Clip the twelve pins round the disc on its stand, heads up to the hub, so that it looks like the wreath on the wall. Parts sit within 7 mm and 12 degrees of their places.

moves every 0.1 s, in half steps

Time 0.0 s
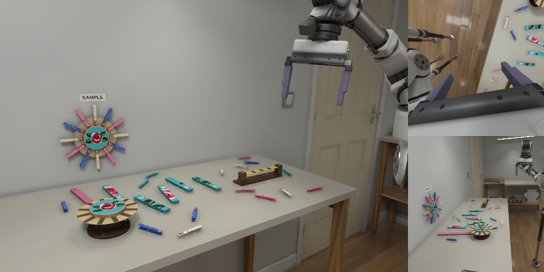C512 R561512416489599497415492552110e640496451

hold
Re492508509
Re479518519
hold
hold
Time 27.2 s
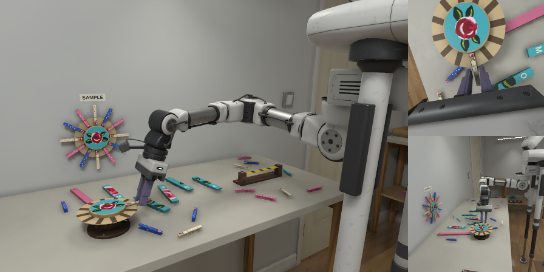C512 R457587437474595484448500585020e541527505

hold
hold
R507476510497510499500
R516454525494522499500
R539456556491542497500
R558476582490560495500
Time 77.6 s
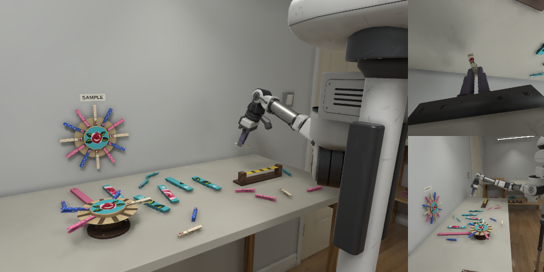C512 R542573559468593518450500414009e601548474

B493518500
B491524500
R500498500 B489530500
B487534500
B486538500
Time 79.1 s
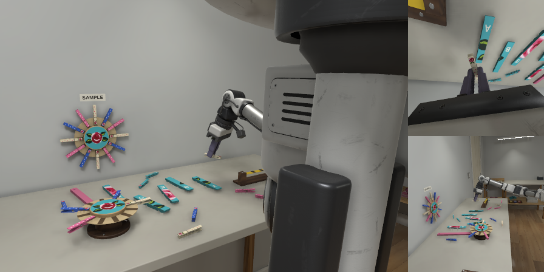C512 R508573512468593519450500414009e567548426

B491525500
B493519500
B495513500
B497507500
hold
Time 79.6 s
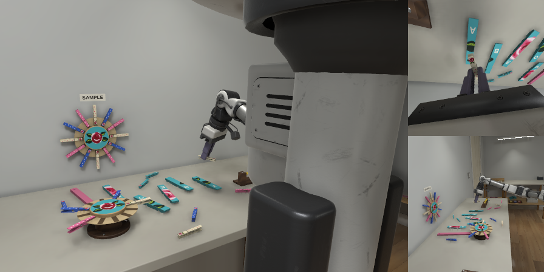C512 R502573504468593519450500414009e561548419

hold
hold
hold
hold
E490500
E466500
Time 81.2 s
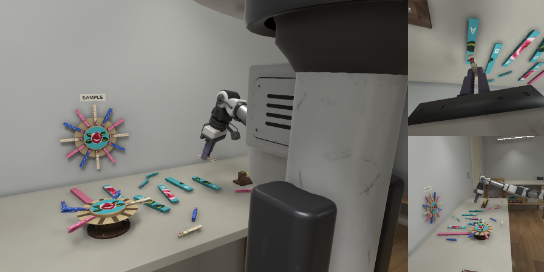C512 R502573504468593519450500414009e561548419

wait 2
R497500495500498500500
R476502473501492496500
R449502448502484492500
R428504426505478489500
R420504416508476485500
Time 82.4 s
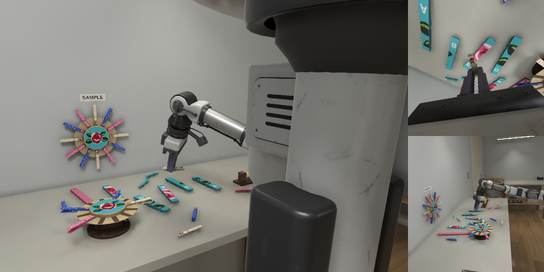C512 R472575473481595527481523405009e559550419

R407506402517472490500
R405506402510468494500
R404506399501466496500
R403508397491466502500
R401508394483464504500e427520510
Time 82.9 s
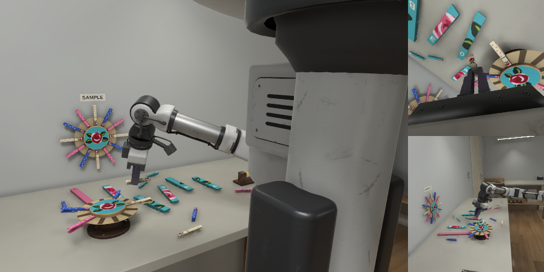C512 R448576448478594527508530405009e546549423

R401510394474462506500
R401510394467460506500
R401512396466460506500
R402512399467462506500
R409516404474464506500
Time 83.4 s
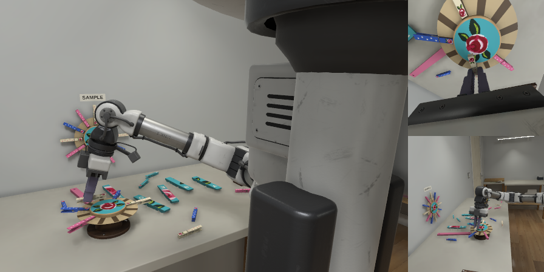C512 R426578424470595497537509407009e525554423

R421520414482470506500
R444532438490478506500
R466540462495486503500
R485532486
hold
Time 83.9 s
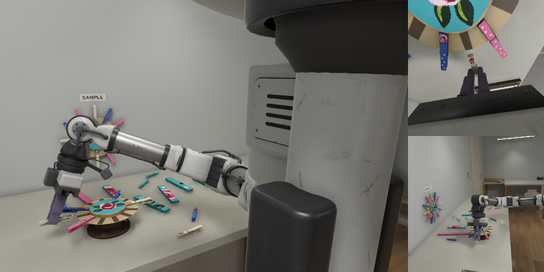C512 R411586408470593479555499416009e514559421

hold
hold
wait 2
R501500502
hold
hold
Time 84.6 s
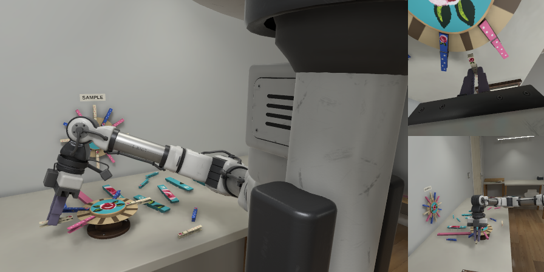C512 R411586408470593480555500416009e514559421

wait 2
R504500499
R508500500
R512500503
R511500505
R509500504
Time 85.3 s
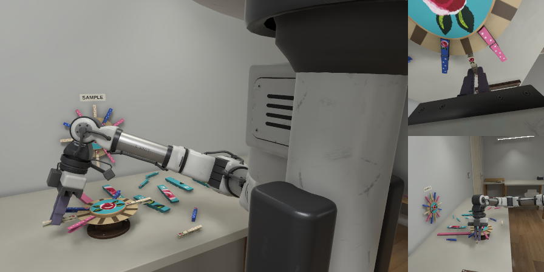C512 R412586408470593480555500416009e516560421

R509500506
R509500506
R509500506
R509498506
R512500509
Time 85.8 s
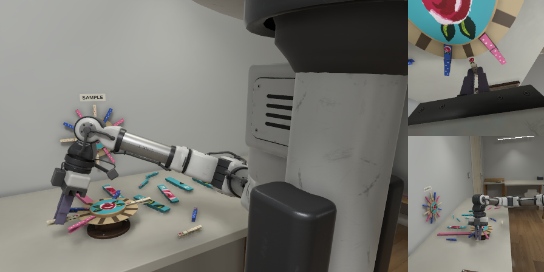C512 R414586409469593479555500416009e518560421

R514500510
R517500513
R518500517
R520500520
R515498512
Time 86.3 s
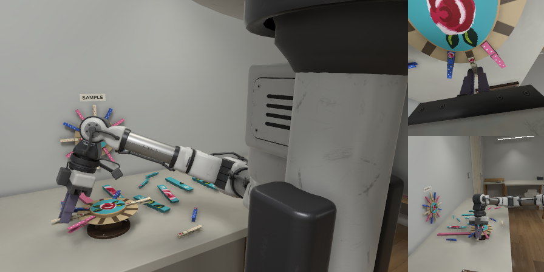C512 R417586411469593479555500416010e520561422

R514500510
R514500510
R514500512
hold
hold
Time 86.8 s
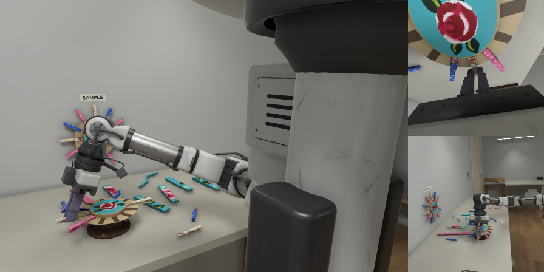C512 R419586413469593479555500416009e522561422

hold
hold
R500500500500500500500
hold
hold
hold
R500500500500500500511
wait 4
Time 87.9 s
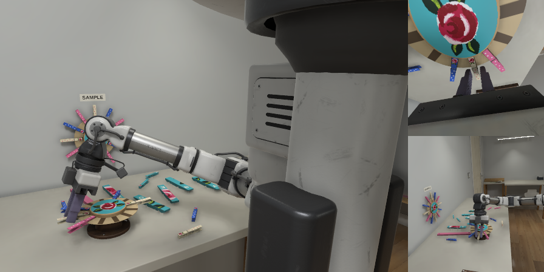C512 R419587413469593479555500416020e522561422

hold
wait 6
R497478505506494501500
R494458515514484502500
R485458533526468503500
R475478549534454503500
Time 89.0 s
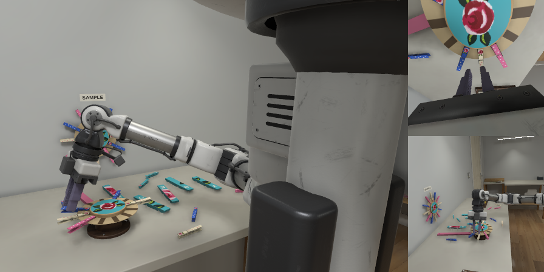C512 R417580417471595486567510426020e520555423

R466492559541444502500
R463496563543442501500
R463496565544438499500
R462498567544436497500
R462502569541436494500
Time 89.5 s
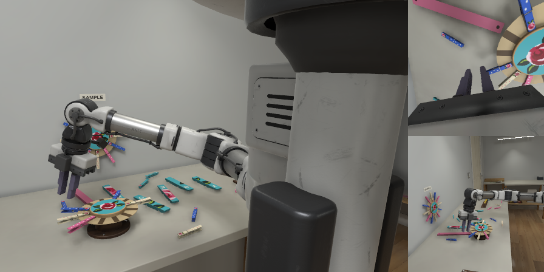C512 R408579433474596506594527477020e511545423

R460506568540436490500
R462510567538436487500
R463518563537436485500
R469528556535440484500
R474536545533446484500
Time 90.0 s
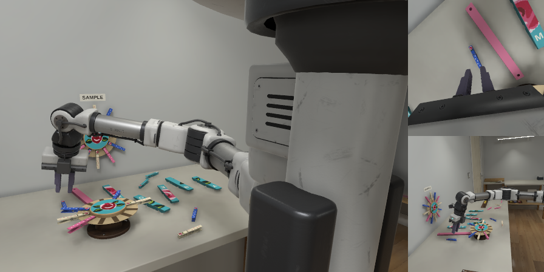C512 R399584449478595523593513535020e501539420

R484540529529456485500
R490538514522466487500
R497524505512480493500
R498510501505492497500
hold
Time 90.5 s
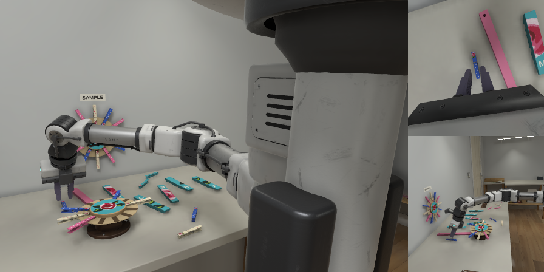C512 R397590451480593531584500555020e498540419

hold
hold
R497516503
R494530509500502500500
R494540507
R497536503
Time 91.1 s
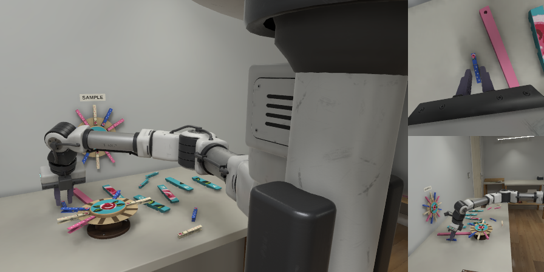C512 R396595453480593531584500554020e497542418

R500528500
R500516500
R500506500
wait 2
R500502500500500500480
hold
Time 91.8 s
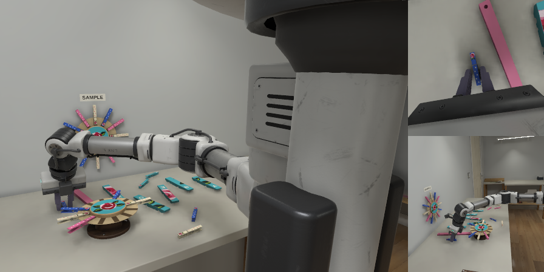C512 R396598453480593531584500554020e497544418

hold
hold
hold
hold
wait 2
R500474500498502500500
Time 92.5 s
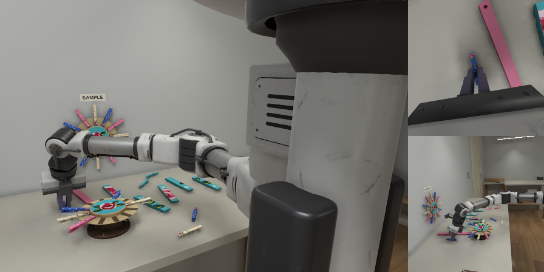C512 R397598453480593531584500554009e497544418

R503446497498504500500
R513422483498508501500
R528422464497514503500
R546434442495518505500e547476516
R559456424492518506500e565492519
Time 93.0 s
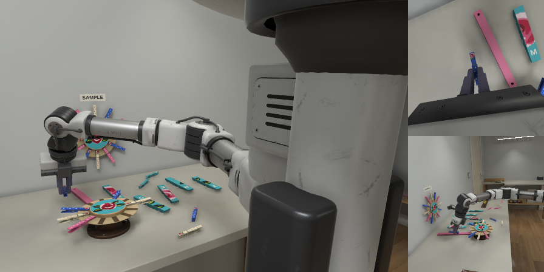C512 R401582446481593531589503546009e502537420

R566476412492518508500e571506520
R569488408491518510500
R569494406492518508500
R572506405493520504500
R571504407497522497500
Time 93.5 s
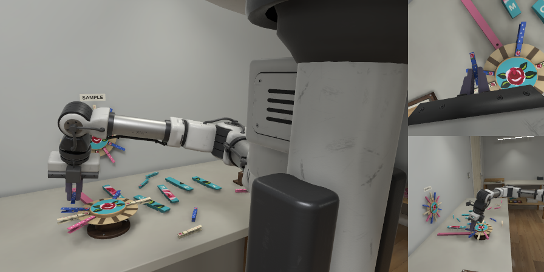C512 R416579426478593529594512533009e518539424

R572502405500522492500
R569502406503522486500e499462498
R569506408506522485500e493426494
R565512414506522485500e486408488
R559516422505520489500e485412486
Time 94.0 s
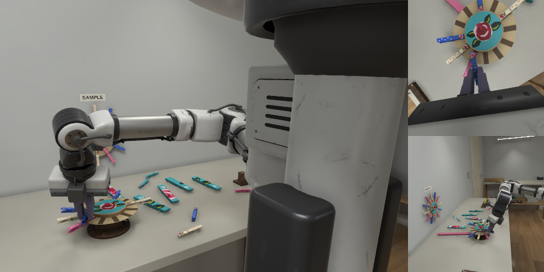C512 R435579401492593535599503513009e519527423

R541534444501514494500e485452488
R522542471500508498500
R507532489
hold
R500500500
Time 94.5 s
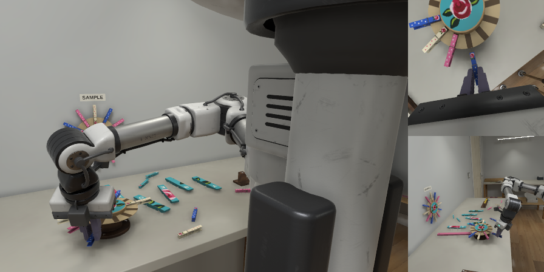C512 R441586394497593537600500506009e517522422

hold
hold
R500500502
R498500508
R497500512
R497500512
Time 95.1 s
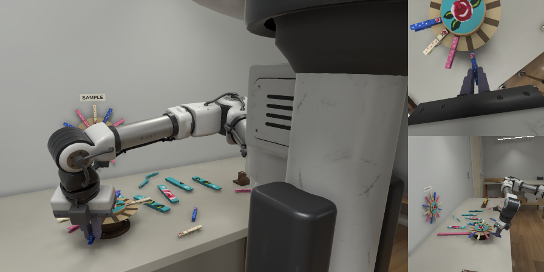C512 R441586395497593537600500506009e517522422

R499500510
R499500510
R499500510
R499500512
R499500512
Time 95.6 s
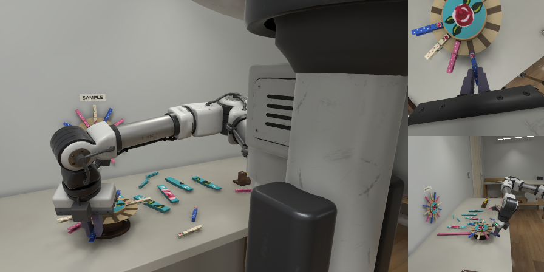C512 R440586397497593537600500507009e519522422

R499500512
R498502516
R499502520
R500502525
R499502527504502499500
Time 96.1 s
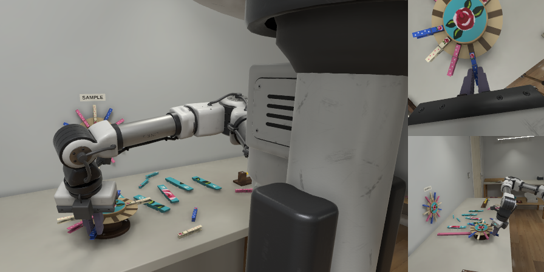C512 R440586400497593536600500507010e520522422

R499502518
R498500516
R499500520
R499500518
R500500515
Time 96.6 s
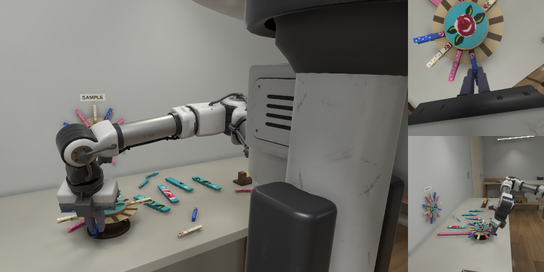C512 R440586403498593536600500507010e521522422

hold
R500500508
hold
hold
R500500500500500500500
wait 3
R500500500500500500511
hold
hold
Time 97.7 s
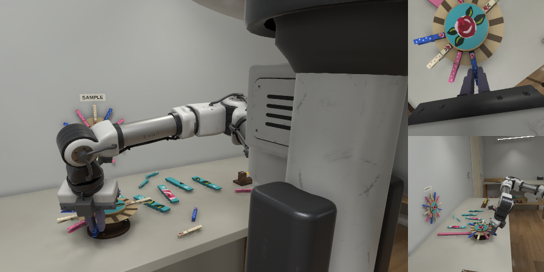C512 R440586403498593536600500506009e521522422

hold
hold
hold
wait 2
R514476512
R531456524
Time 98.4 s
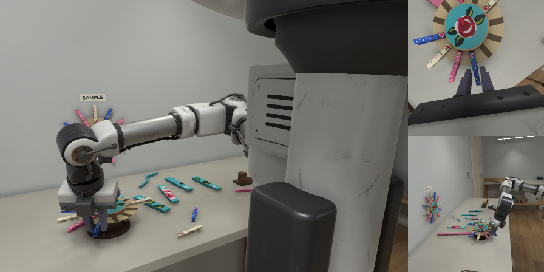C512 R441585403498593536600500507020e522521422

R563456543500498502500
R589476556497496505500
R609492567494494507500
R615496569492494506500
R617500569492494506500
